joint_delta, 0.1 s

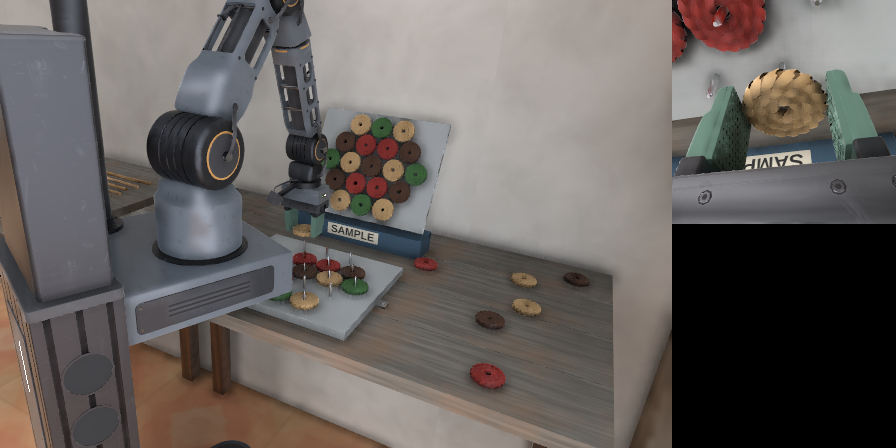R joints -21 30 131 0 19 -2, 370 120 79, 1 0 -100, -39 92 0, 55. Torso joints 556. Base. Camera -283 -742 524, 61 70 -37, 77 -64 6

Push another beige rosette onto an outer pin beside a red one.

R502501501495499502490 B500500500
